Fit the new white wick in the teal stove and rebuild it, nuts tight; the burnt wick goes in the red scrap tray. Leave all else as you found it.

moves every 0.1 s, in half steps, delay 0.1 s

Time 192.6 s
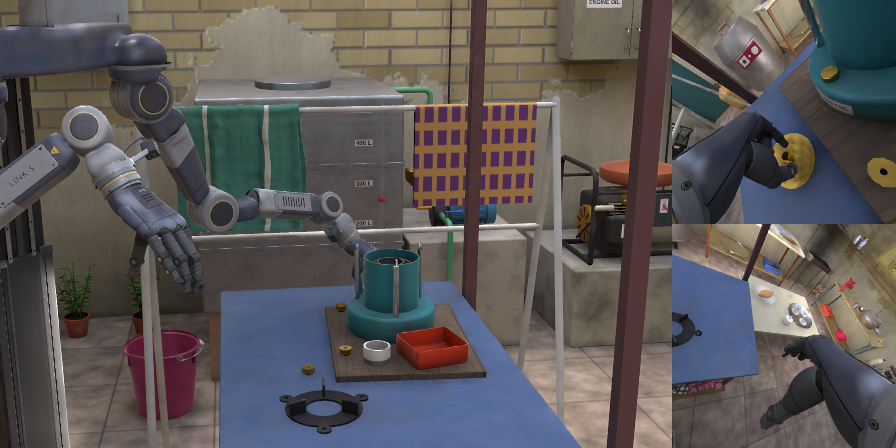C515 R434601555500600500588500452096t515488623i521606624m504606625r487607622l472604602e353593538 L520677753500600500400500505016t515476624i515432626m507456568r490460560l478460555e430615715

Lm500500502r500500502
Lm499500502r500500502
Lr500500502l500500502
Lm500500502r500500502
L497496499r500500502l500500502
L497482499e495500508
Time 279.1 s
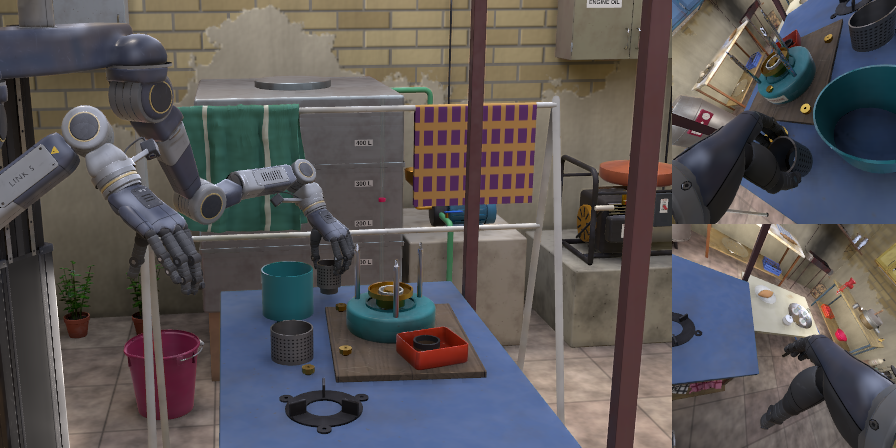C515 R434601555500600500588500452096t515488623i521606624m504606625r487607622l472604602e353593538 L493662758500600500428500569053t515488625i521421625m504420625r488427621l472425609e422613727

L497474499
L499448498
L504422491
L511408479500502500500
L520410461500504500500
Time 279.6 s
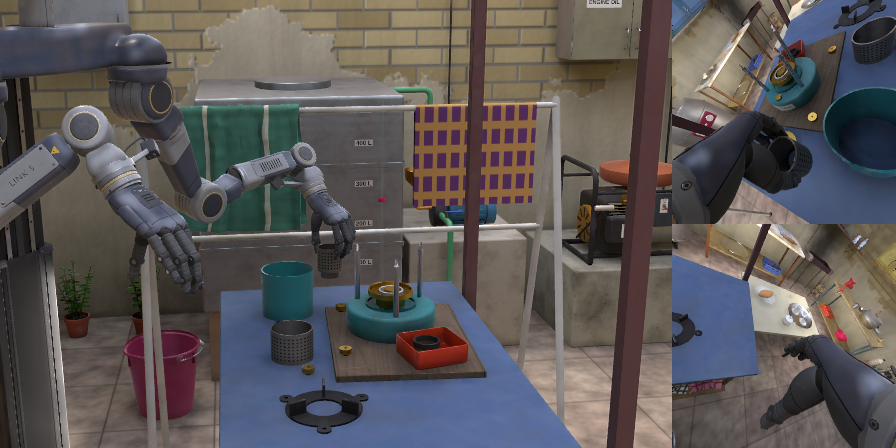C515 R434601555500600500588500452096t515488623i521606624m504606625r487607622l472604602e353593538 L494649757500600500428500569053t515488625i521421625m504420625r488427621l472425609e422612728

L530420446500506500500
L539434430499508498500e522492498
L544446420499508498500
L545454417500508500500
L545456417500508500500
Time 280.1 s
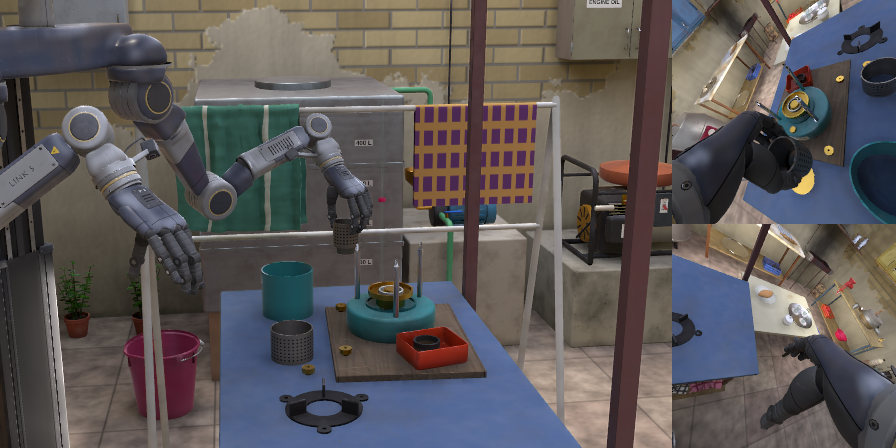C515 R434601555500600500588500452096t515488623i521606624m504606625r487607622l472604602e353593538 L505631739500600500432500573053t515488625i521421625m504420625r488427621l472425609e428610727

L545456417500508500500
L548456418499508498500
L548458418499508498500t499487499
L546460419500508500500
L542470421502506499500
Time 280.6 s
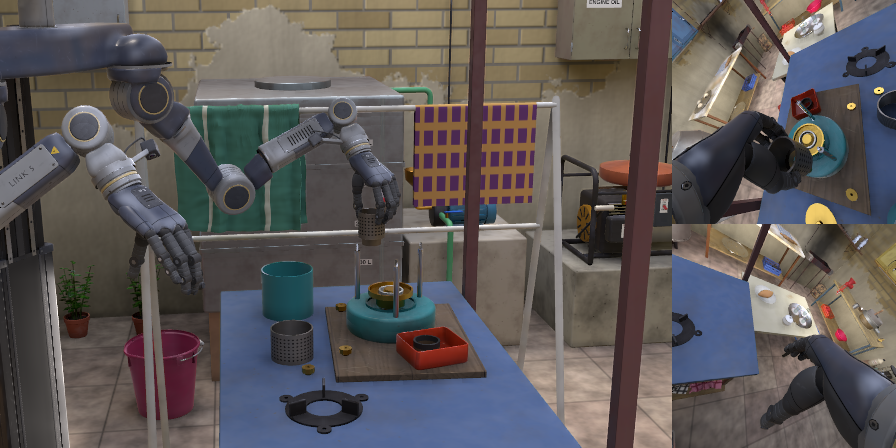C515 R434601555500600500588500452096t515488623i521606624m504606625r487607622l472604602e353593538 L518619716500600501438500579053t515489625i521422625m504420625r488427621l472425609e439606724

L538488429501506497500
L527524450499506498500
L516556469
L506580484
L500588496e476524492
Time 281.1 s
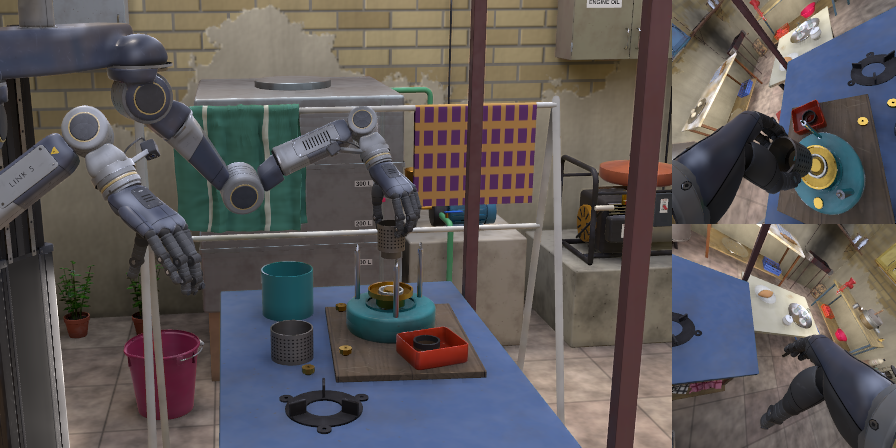C515 R434601555500600500588500452096t515488623i521606624m504606625r487607622l472604602e353593538 L527625702501600501442500581053t515489625i521422625m504420625r488427621l472425609e446604718

L497574502
L497548502
L497522499
hold
hold
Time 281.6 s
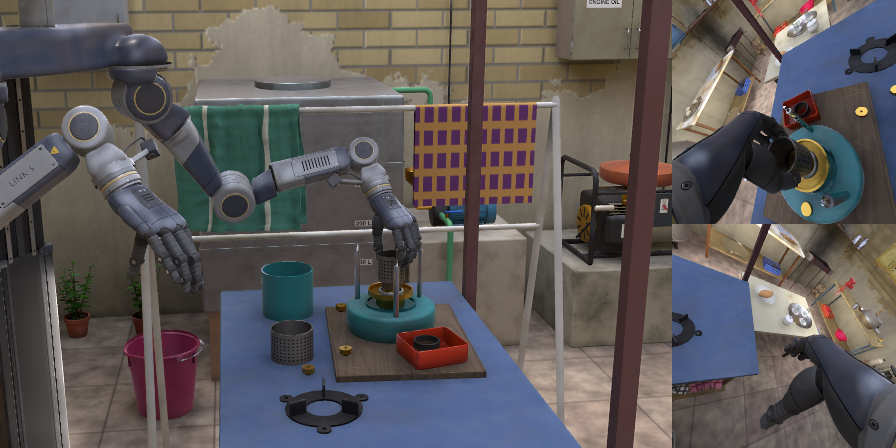C515 R434601555500600500588500452096t515488623i521606624m504606625r487607622l472604602e353593538 L527640702501600501442500581053t515489625i521422625m504420625r488427621l472425609e441608716

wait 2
L498500501
L498504501
L498510501
L498514501
L498514501
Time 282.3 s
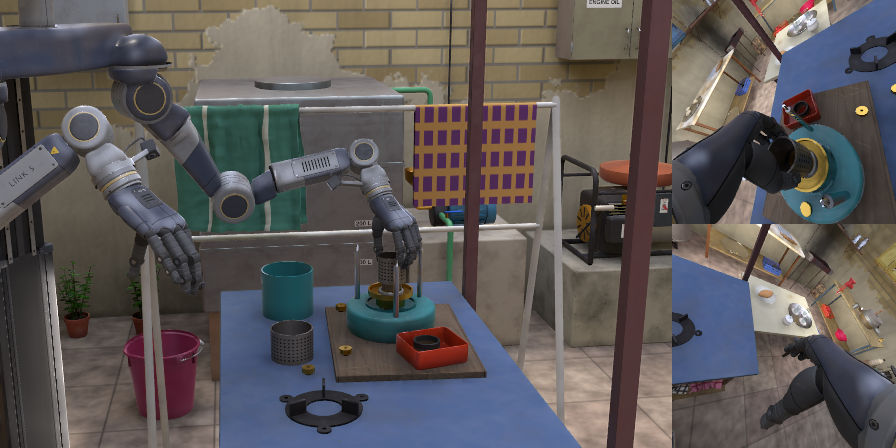C515 R434601555500600500588500452096t515488623i521606624m504606625r487607622l472604602e353593538 L527641702501600501442500581053t515489625i521422625m504420625r488427621l472425609e441608716

L497514499
L497508499
hold
hold
L498500501501500502500t500493500i500503500m500503500
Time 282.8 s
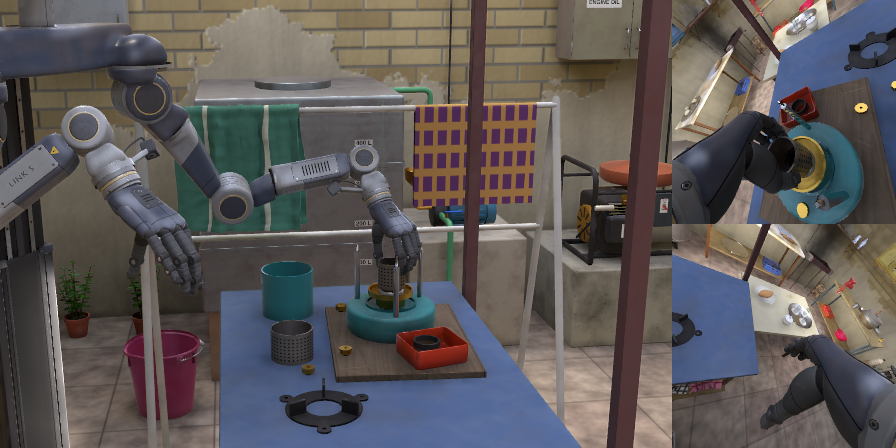C515 R434601555500600500588500452096t515488623i521606624m504606625r487607622l472604602e353593538 L527644702501600501442500581053t515489625i521422625m504420625r488427621l472425609e440609716

Lt501500500i500501500m500501500r500501500
Lt500501500i500498500m500498500r500498500l500498500
Lt500502500i500497500m500497500r500496500l500497500
Lt500503500i500496500m500496500r500495500l500495500
Lt500507500i500491500m500493500r500488500l500489500
L497498499t500509500i500489500m500490500r500483500l501486499
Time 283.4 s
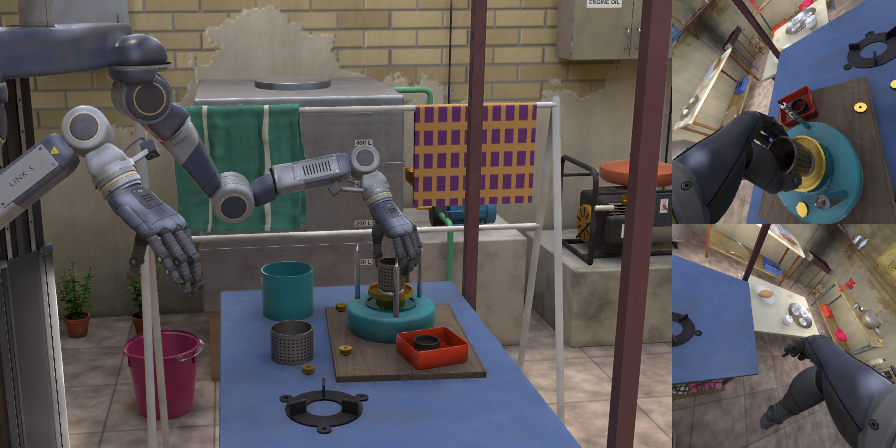C515 R434601555500600500588500452096t515488623i521606624m504606625r487607622l472604602e353593538 L527644702500600501442499581058t515492625i521419625m504417626r488423621l472422609e441609716

Lt500506500i500491500
Lr500493500
Ll499497499
L498484501
L498462501
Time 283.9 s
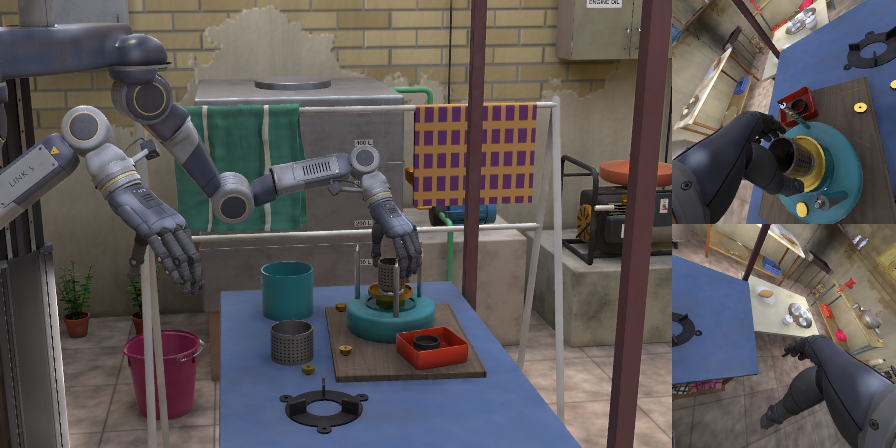C515 R434601555500600500588500452096t515488623i521606624m504606625r487607622l472604602e353593538 L527644702500600501442499581077t515500625i521407626m504407626r488407622l473408608e441609716

L497438499
L494418499
L486420492
L472442485500502500500
L452476473t500509500i500490500m500490500r500490500l500492496
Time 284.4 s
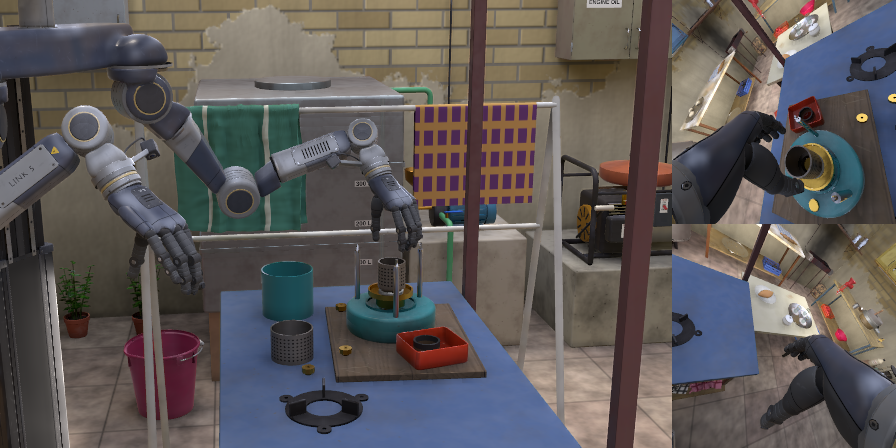C515 R434601555500600500588500452096t515488623i521606624m504606625r487607622l472604602e353593538 L526628701500600501442499581077t515500625i521407626m504407626r488407622l472406607e443606718

L433510464498502501500t500514498i500488499m500485499r500488500l501493496
L421530458498504501500i500489498r500490499l501493497
L416536454r500494499l500494497
L416538454500504500500l499494497
L416540454l499496498
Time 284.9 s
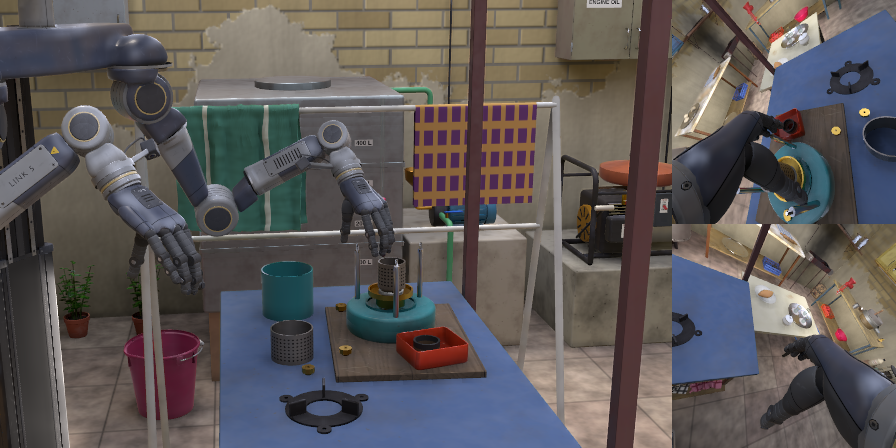C515 R434601555500600500588500452096t515488623i521606624m504606625r487607622l472604602e353593538 L508630691500600501444499583096t515513623i521394624m503393625r488395621l473398604e430616712

L416540454498504501500r500499500
L416540454498504501500
L417542455
L420546456500504500500
L432558463
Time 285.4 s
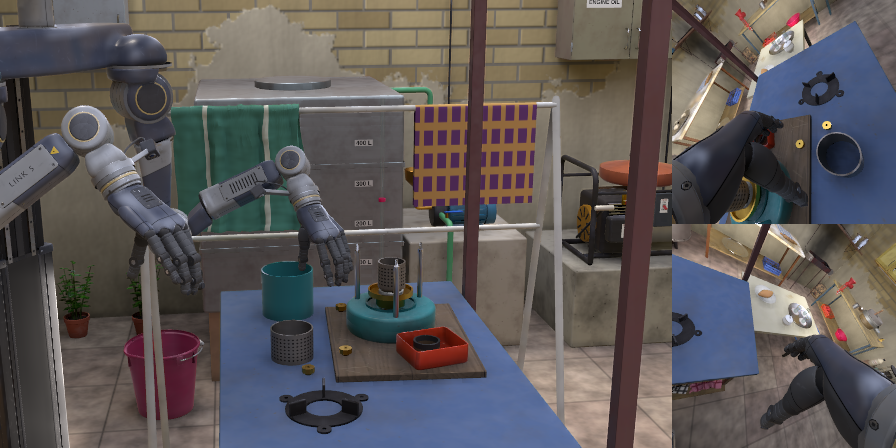C515 R434601555500600500588500452096t515488623i521606624m504606625r487607622l472604602e353593538 L486642678501600500446500584096t515514623i521394624m503393625r488392621l472395602e407625698

L450572473
L469572484498502501500
L485556495
L496534500
L498514501
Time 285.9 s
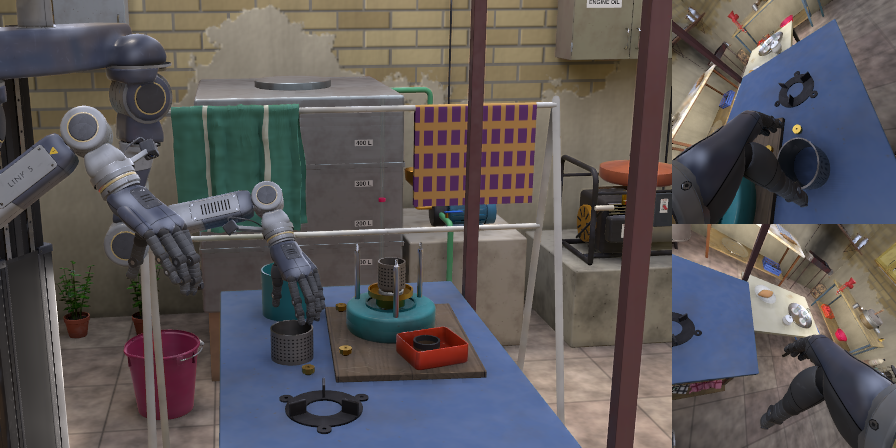C515 R434601554500600500588500452096t515488623i521606624m504606625r487607622l472604602e353593538 L474659671500600500448501585096t515514623i521394624m503393625r488392621l472395602e390625687

hold
hold
hold
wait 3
L501500502
L502500503
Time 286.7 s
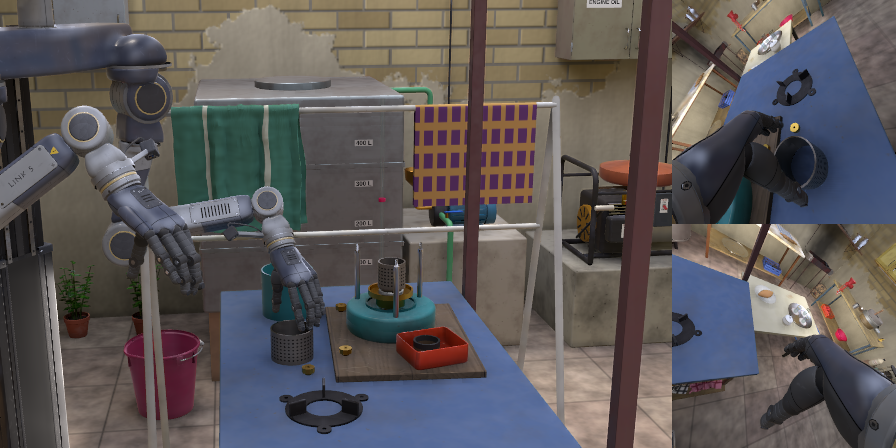C515 R434601555500600500588500452096t515488623i521606624m504606625r487607622l472604602e353593538 L474661671500600500448501585096t515514623i521394624m503393625r488392621l472395602e389624687

hold
hold
hold
L496518505
L494536506t500496501i500503501m501504501r500504501l500503502
L496540505t500495502i500502501m501501500
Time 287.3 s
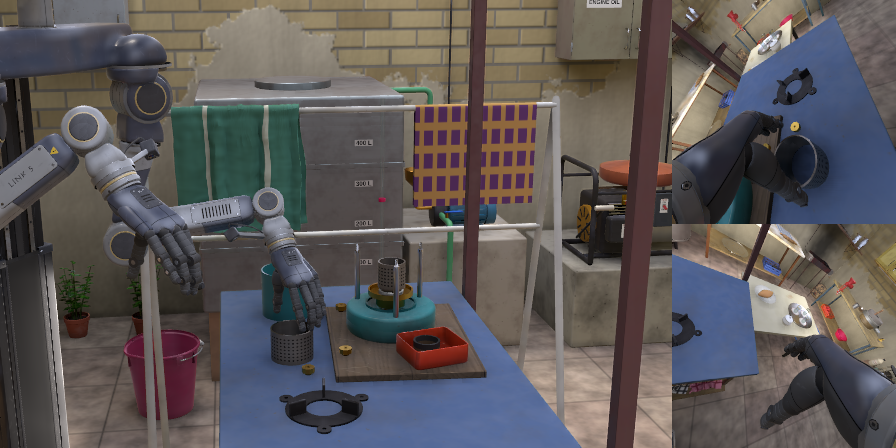C515 R434601555500600500588500452096t515488623i521606624m504606625r487607622l472604602e353593538 L474662671500600500448501585096t515514623i521394624m503393625r488392621l472395602e389624687

L499534503t500497501i500502501m500502501r500503500l500502501
L498520501t500497501
Lt500501500m500502500
Lt500501500
Lt500496501i500505501m500503500r500505500l500504502
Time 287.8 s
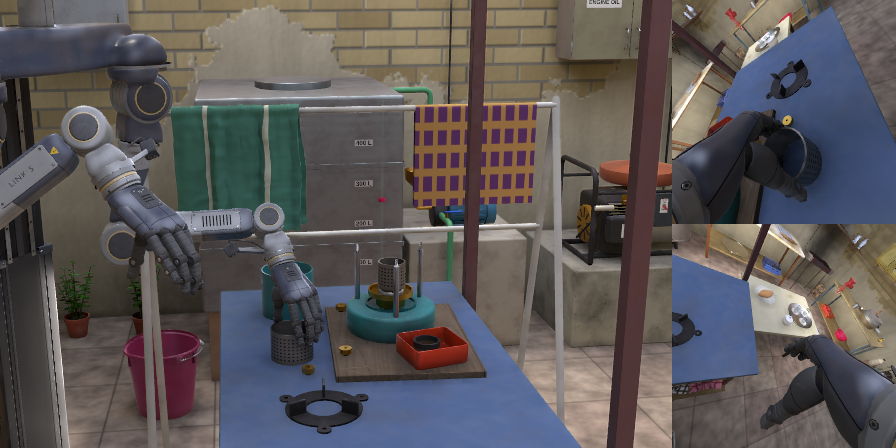C515 R434601555500600500588500452096t515488623i521606624m504606625r487607622l472604602e353593538 L474670672500600500448501585096t515509624i521396625m504396625r488396621l472400604e388624686

Li500506500m500505500r500506500l500505502
Lt500494500i500505500m500505500r500506500l500505502
Li500504500m500505500r500506500l500505502
Lt500497499i500505500m500505500r500506500l499506501
Lt500496500i500505500m500505500r500506500l499505501
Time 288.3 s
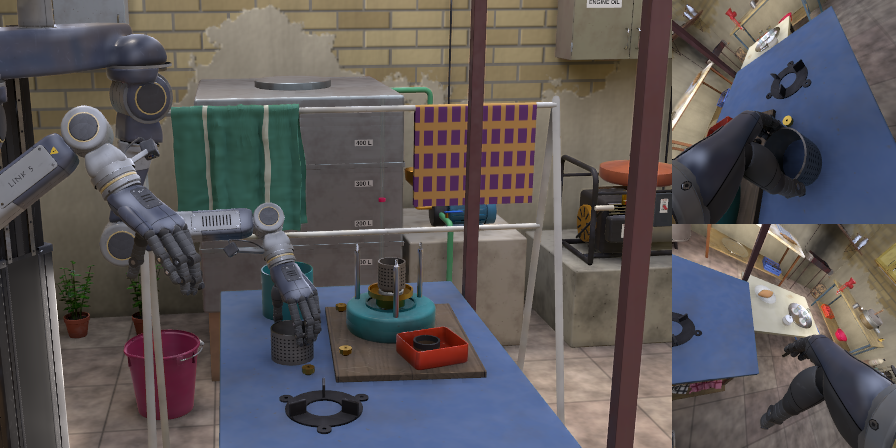C515 R434601555500600500588500452096t515488623i521606624m504606625r487607622l472604602e353593538 L474670672500600500448501585085t515503624i521403625m504402625r488404621l473410609e388624686

Lt500499500i500499500m500505500r500506500
Lt500496501i500501500m500501500r500503500l500496499
Lt500490501i500505501m500501500l499492498
Lt500484501i500508501m500503500
Lt500482501i500509501m500504500r500503500
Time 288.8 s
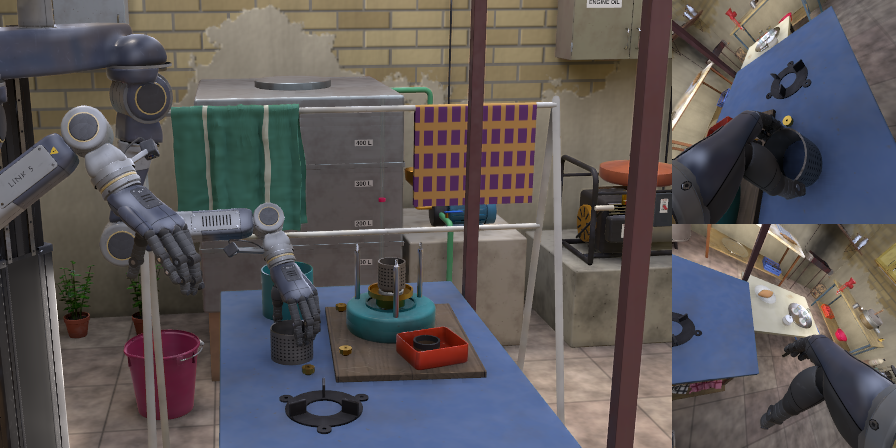C515 R434601555500600500588500452096t515488623i521606624m504606625r487607622l472604602e353593538 L474670672500600500448501585082t516502624i521405625m504404625r488410621l472411609e388624686

Lm500505500
Lt499484501
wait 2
L498488501
L498476501
L498472501
L499476503501500502500
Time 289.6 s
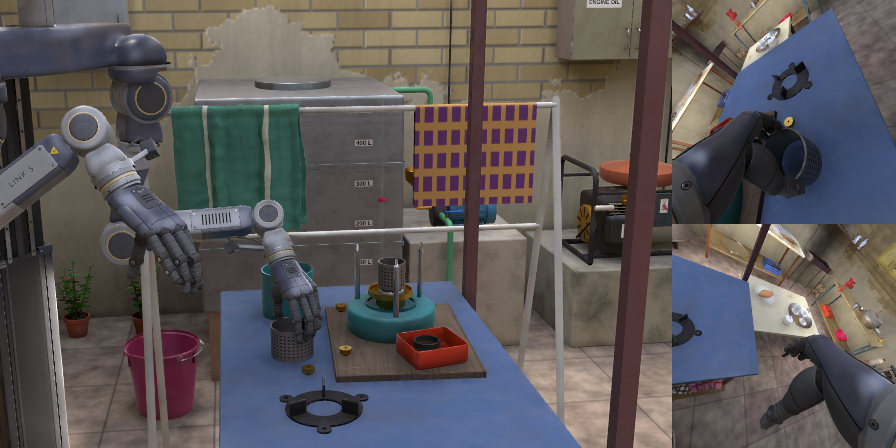C515 R434601555500600500588500452096t515488623i521606624m504606625r487607622l472604602e353593538 L474667672501600500448501585081t516501624i521405625m504404625r487410621l472409609e388624686

L499486503
hold
hold
L498476501
L501448502
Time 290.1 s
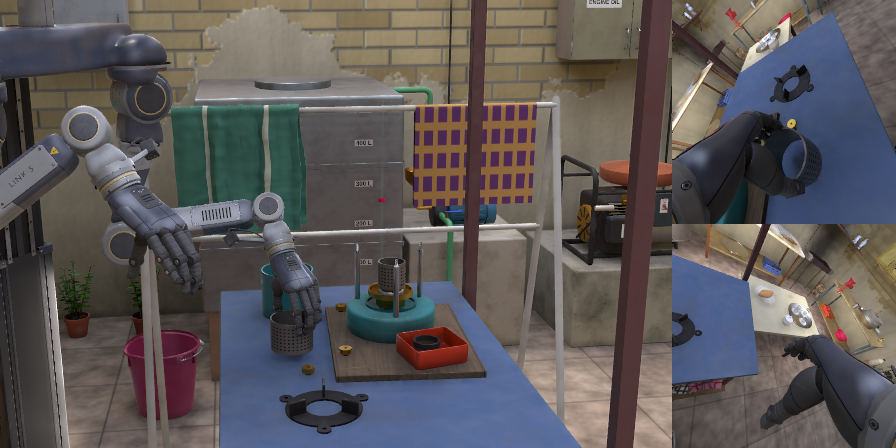C515 R434601555500600500588500452096t515488623i521606624m504606625r487607622l472604602e353593538 L474664672500600500448500585081t516501624i521405625m504404625r487410621l472409609e389624687

L509426506
L516412511
L532410520500498500500
L547420529e583498556
L562434539498496501500
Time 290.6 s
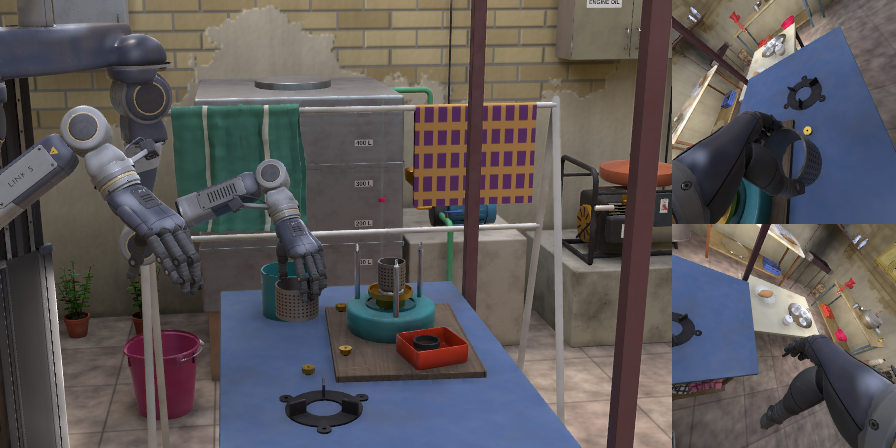C515 R434601555500600500588500452096t515488623i521606624m504606625r487607622l472604602e353593538 L478644674500600500447500585081t516501624i521405625m504404625r487410621l472409609e399625693

L573446544
L577452544499498498500
L578454545499496498500
L578456548500496500500
L577456546502496499500
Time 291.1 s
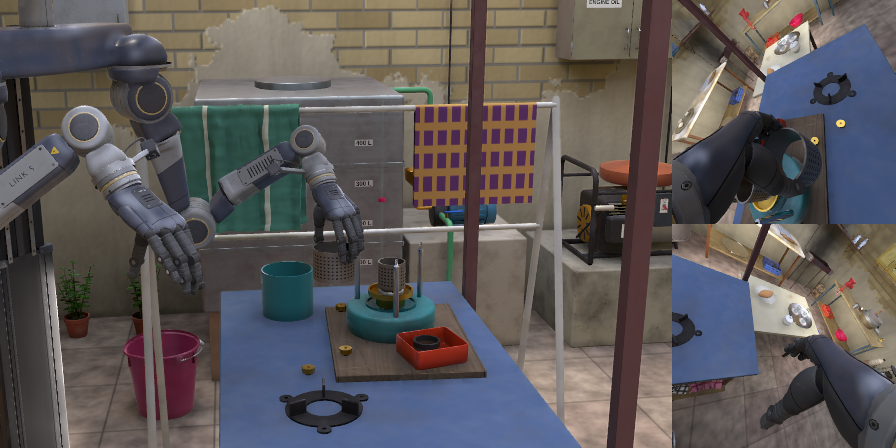C515 R434601555500600500588500452096t515488623i521606624m504606625r487607622l472604602e353593538 L498629686500600500445500583081t516501624i521405625m504404625r487410621l472409609e423620709

L578456545
L578458545499496498500
L572472542
L561494537
L543528527502498499500
